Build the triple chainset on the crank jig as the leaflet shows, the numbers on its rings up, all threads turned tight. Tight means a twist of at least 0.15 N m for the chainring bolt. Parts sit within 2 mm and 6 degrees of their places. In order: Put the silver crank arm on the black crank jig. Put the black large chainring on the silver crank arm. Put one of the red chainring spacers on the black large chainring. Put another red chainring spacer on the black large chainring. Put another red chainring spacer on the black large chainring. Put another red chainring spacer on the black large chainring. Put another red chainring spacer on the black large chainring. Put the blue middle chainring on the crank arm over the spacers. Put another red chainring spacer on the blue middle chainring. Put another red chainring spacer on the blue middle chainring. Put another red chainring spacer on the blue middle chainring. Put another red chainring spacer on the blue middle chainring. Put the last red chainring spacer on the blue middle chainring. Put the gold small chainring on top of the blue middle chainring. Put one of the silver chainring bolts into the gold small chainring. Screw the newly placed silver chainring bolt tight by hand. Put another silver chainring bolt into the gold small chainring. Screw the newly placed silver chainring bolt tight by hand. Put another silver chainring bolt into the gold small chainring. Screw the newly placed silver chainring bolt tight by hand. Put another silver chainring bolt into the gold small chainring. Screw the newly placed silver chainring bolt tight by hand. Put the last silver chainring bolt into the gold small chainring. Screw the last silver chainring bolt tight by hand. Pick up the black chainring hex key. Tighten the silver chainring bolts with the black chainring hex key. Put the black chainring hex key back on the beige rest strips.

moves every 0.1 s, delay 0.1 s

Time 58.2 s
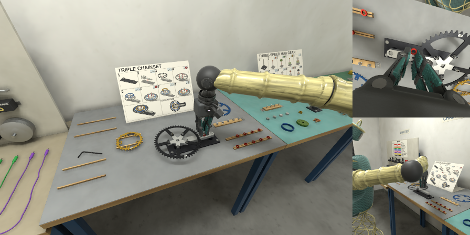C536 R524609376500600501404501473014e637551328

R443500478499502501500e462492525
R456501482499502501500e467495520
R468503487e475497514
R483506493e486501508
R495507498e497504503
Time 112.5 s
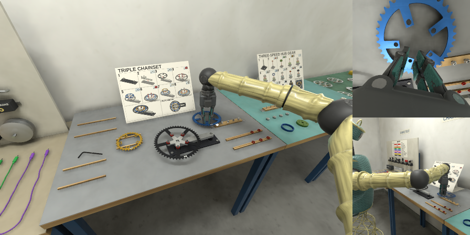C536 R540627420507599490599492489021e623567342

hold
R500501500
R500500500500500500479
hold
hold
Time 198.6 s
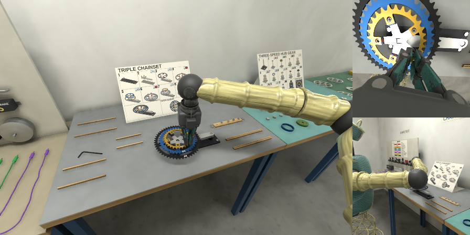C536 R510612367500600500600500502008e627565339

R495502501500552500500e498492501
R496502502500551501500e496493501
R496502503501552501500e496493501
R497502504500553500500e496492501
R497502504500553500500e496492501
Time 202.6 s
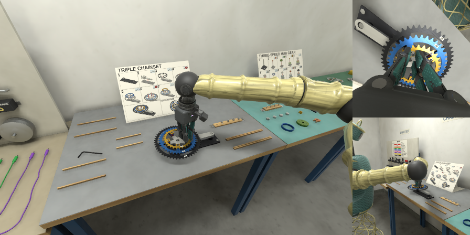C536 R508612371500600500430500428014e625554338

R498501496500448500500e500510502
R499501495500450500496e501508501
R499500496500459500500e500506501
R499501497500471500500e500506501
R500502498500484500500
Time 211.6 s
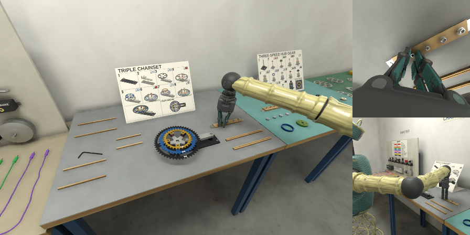C536 R561628415500600500591500458014e643572327

hold
hold
hold
hold
hold
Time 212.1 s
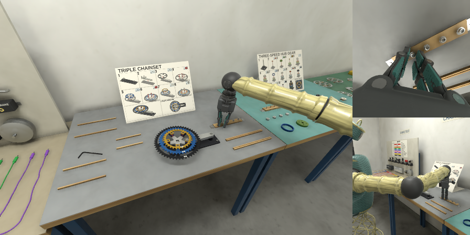C536 R561628415500600500591500458018e643572326

hold
R499496500
R499493500e500502500
R500491500
R500493500
R499495500
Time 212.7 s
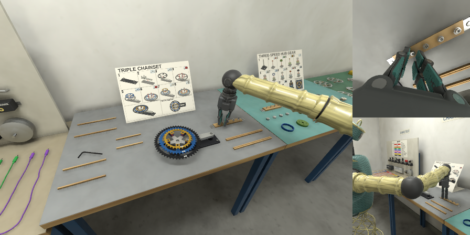C536 R561625415500600500591500458018e643572326

hold
hold
R500499500
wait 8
R500502500500500500497
R500504500
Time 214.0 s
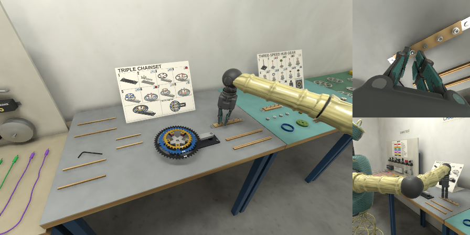C536 R561624415500600500591500458018e643571326

R500505500
R499504499
R499503499
hold
hold
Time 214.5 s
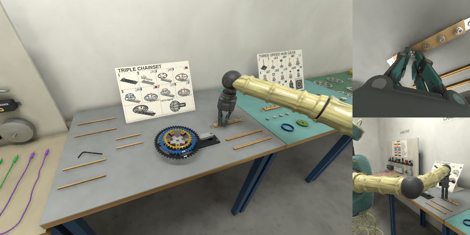C536 R561626415500600500591500458015e643572326

R500499500500500500495
hold
hold
R500501500
hold
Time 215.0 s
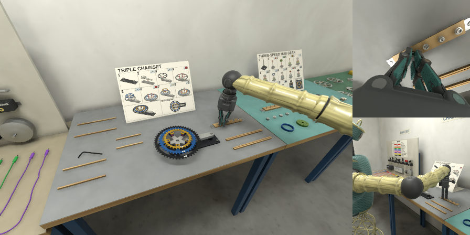C536 R561626415500600500591500458009e643571326

R499501500
R499502500500500500495
R499502500500500500495
hold
hold
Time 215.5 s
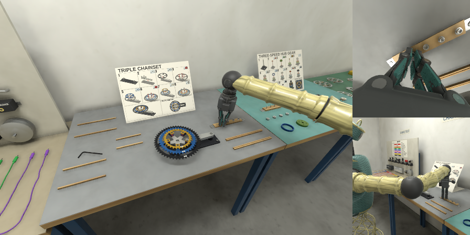C536 R561626415500600500591500458008e643572327

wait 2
R500496500
R499489499500499500500
R495480497500497500500e498492501
R489474494500494500500e496493503
R481467490500489500500e494488504
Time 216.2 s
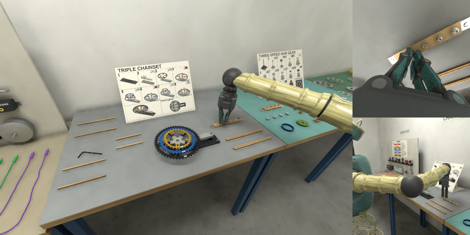C536 R560622414500600500592500460008e643569326

R474464486499485500500e491484506
R463472481499481500500e488488509
R455486476500477500500e485494512
R450495474500475500500e482495514
R449497473499475500500e480495515
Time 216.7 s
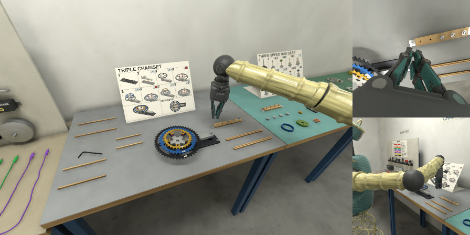C536 R547608407500600500599500485008e638564330

R449497473499475500500e477498517
R449498473500475500500e477501517
R449499473500475500500e473498518
R450499473499475500500e471496518
R453499475499478500500e472500517
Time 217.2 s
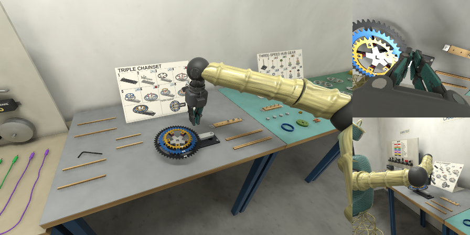C536 R516606390500600501593499537008e625562339

R458500477500481501500e473500515
R467504482500489501500e480501511
R476506487500496501500e485502508
R486508493e491504505
R494508497
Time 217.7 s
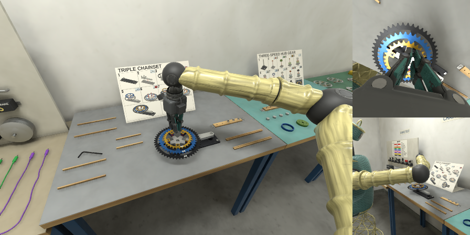C536 R496607379500600500579500561008e612561347

hold
hold
R500500500
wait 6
R500500500
R501501500
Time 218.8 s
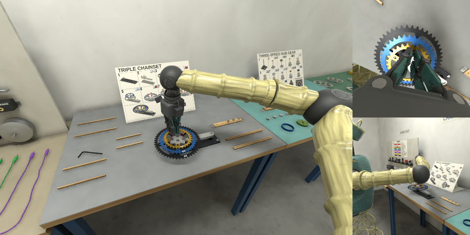C536 R495609378500600500579500561008e611562347

R501502500
R500502500
R499502500
R499503500
R500503500
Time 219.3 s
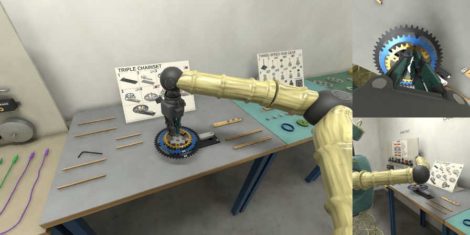C536 R495610379500600500579500561008e611563347

R500504500
R500504500
hold
hold
R499502499500511499500e498500501
R498502498500525500500
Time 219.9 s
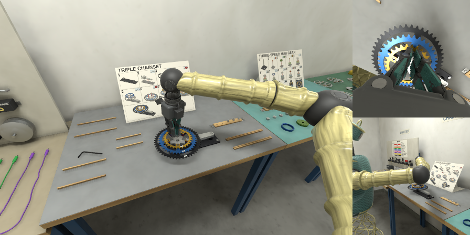C536 R495612379499600501579500561008e612563347

R496501498500538500500e497497501
R496501499499547500500e497496501
R495501500499551500500e496493501
R495501500500552500500e496493501
R496501501501552500500e495493501
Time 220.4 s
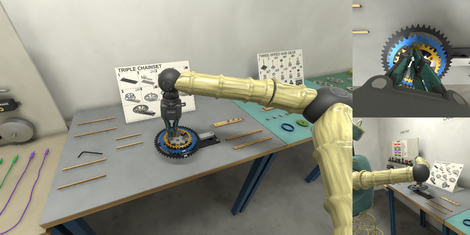C536 R493612378500600500600500494008e610560348

R496501502500552500500e497492500
R496501503500552501500e496492500
R497501504501552500500e497492500
R498501504501552500500e496491500
R499501504500553500500e498491499
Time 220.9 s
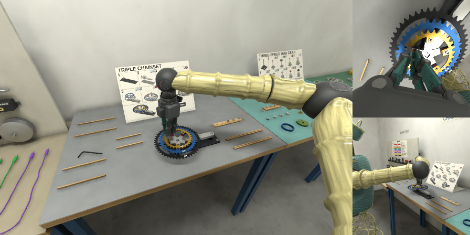C536 R491612379500600500560500420008e608556348

R500501505500552501500e498492499
R501501505501551500500e500490498
R502501504501552500500e499490498
R503501504500552500500e501490497
R503501504500551500500e501490497
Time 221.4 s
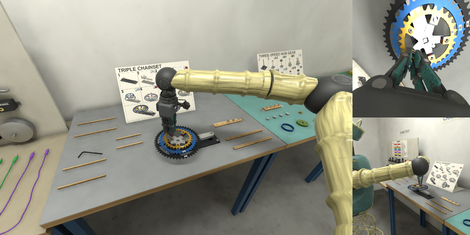C536 R491612382500600500467500406008e607551347

R504501503501551500500e501490497
R504501502501552500500e502489496
R505501501501552500500e502489496
R505501501500552500500e502490496
R505501500500552500500e502488495
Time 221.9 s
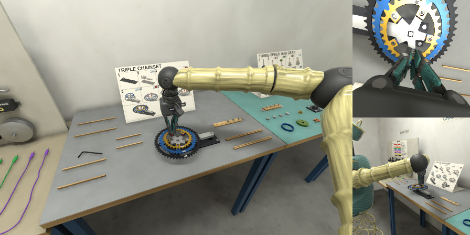C536 R493612383500600500401500484008e607545345

R505500498500551500500e503486494
R504500497501551500500e501486495
R503500497501551500500e500486495
R503500497500551500500e499485495
R502500497500544500500e499486495
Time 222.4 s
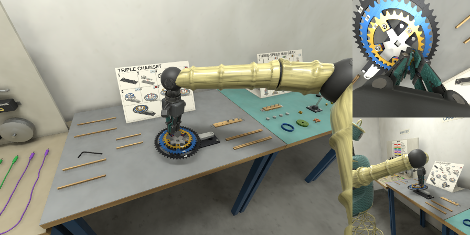C536 R495612383500600500431500572008e608538343

R501500497500533500500
R500500498500520500500e499495498
R500500499
hold
hold
